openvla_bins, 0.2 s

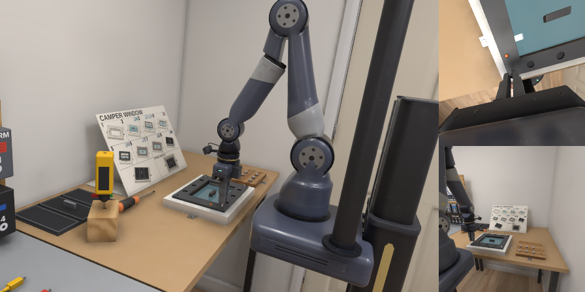R 12 163 1002, -10 96 25, 39 -19 90, 8. Base. Camera 481, 11 -96 -25

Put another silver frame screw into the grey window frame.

128 131 129 128 128 128 0 128 128 128
